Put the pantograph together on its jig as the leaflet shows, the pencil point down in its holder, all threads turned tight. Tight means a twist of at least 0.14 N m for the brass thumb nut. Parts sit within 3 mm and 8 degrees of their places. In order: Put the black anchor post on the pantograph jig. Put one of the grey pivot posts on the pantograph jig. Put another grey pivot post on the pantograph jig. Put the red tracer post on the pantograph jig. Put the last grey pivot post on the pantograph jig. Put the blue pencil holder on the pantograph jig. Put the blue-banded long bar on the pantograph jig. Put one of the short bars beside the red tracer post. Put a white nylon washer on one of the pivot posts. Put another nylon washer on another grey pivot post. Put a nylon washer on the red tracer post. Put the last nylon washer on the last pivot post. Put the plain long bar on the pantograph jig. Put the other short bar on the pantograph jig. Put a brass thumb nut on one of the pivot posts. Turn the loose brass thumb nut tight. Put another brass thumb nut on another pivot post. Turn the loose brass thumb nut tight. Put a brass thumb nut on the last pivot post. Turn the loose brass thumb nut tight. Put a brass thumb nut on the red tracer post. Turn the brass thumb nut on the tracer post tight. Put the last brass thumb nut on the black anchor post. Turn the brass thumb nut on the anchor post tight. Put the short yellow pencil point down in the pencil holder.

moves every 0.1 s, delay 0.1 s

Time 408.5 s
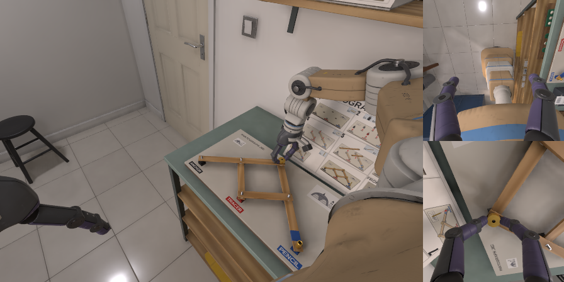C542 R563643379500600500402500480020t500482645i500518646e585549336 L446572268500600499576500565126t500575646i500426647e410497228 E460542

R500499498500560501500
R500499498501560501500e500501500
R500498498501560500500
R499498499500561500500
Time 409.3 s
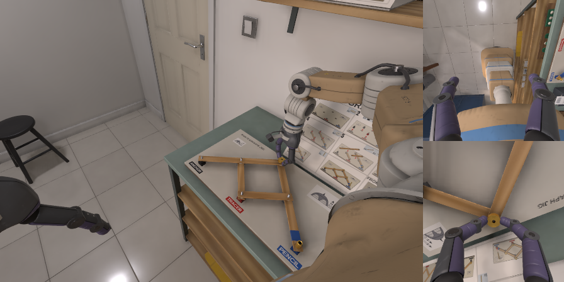C542 R563643379500600500498500600019t500482645i500518646e586551335 L446572268500600499576500565126t500575646i500426647e410497228 E460542

R500498498500555500500
R500498498500535500500
R500498499500514500500
hold
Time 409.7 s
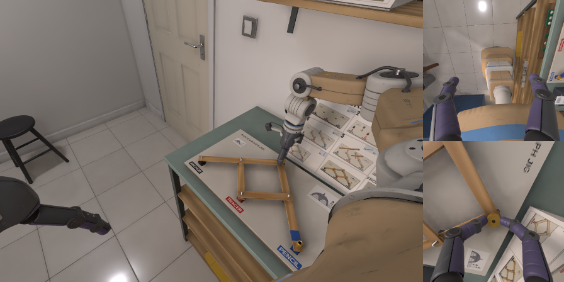C542 R563643379500600500557500582019t500482645i500518646e586552335 L446572268500600499576500565126t500575646i500426647e410497228 E460542

hold
Rt500504499i500494499
Rt500501500i500498500
Rt500499500i500501500
R500499498t500497500i500503500
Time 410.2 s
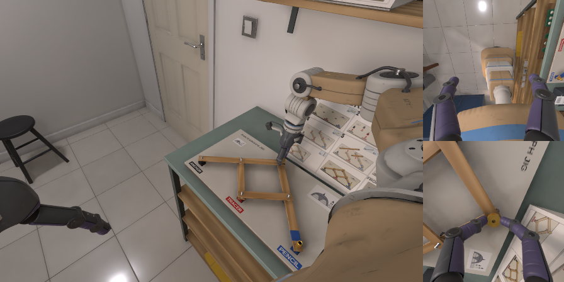C542 R563643379500600500558500582021t500481646i500519646e585552335 L446572268500600499576500565126t500575646i500426647e410497228 E460542

Rt500496500i500504500
hold
Rt500497500
hold
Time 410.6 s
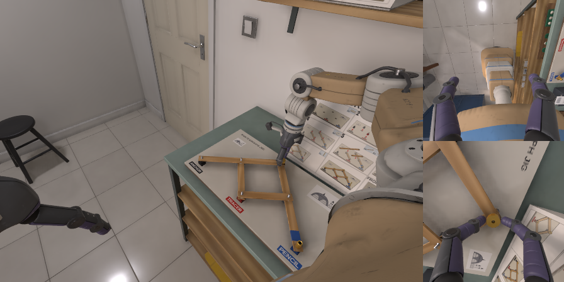C542 R563643379500600500558500582029t500477646i500523646e585552335 L446572268500600499576500565126t500575646i500426647e410497228 E460542

R500498498500496500500i500501500
R500498498500477500500t500499500i500501500e497496502
R499498498500455500500i500501500
R499497499501443500500
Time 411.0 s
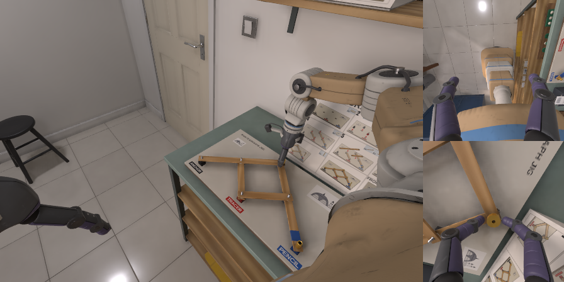C542 R563643379500600500529500596031t500475646i500524646e585551335 L446572268500600499576500565126t500575646i500426647e410497228 E460542

R499498498500440500500
R500498498500441500500
R500498498500441500500
R500498499500441500500
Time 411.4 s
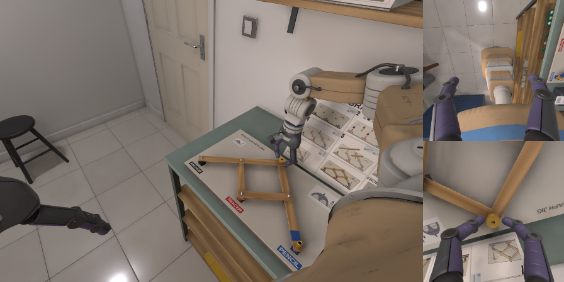C542 R563643379500600500446500584032t500475646i500524646e585550335 L446572268500600499576500565126t500575646i500426647e410497228 E460542

R500498499500441500500
R500498498500442500500
R500498498501441500500
R500498498501440500500e498494502
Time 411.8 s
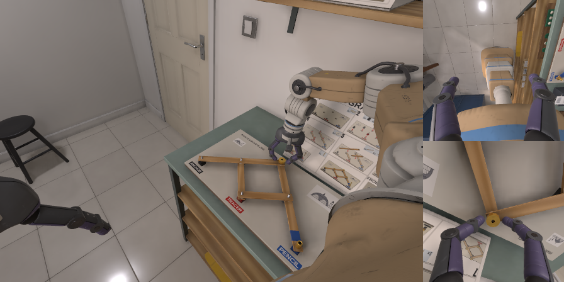C542 R563643379500600500401500516032t500475646i500524646e585550335 L446572268500600499576500565126t500575646i500426647e410497228 E460542

R499498498500440499500
R499498498500440499500
R500499498500442500500
R501498498500441500500
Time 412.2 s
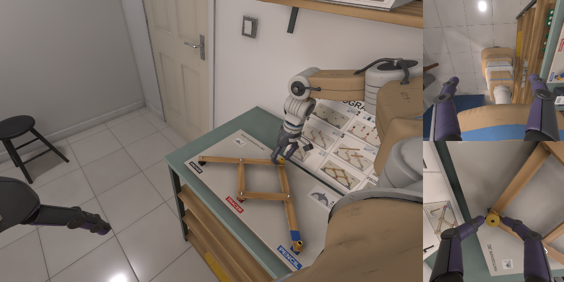C542 R563643379500600500425500434032t500475646i500524646e585548336 L446572268500600499576500565126t500575646i500426647e410497228 E460542

R501498498500442500500
R500498498501441500500
R499498499501440500500
R500498499500440499500
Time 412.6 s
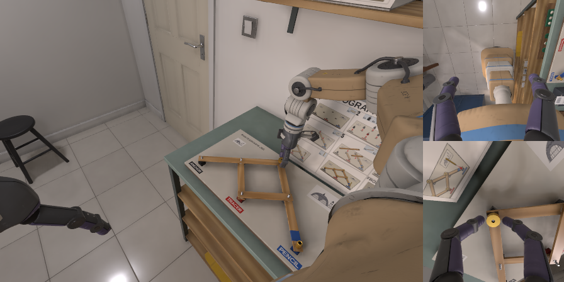C542 R563643379500600500499500400032t500475646i500524646e585547336 L446572268500600499576500565126t500575646i500426647e410497228 E460542

R500498498500441499500
R500498498500441500500e496494502
R501498498500444500500t500504500i500495500
R500497499501464500500
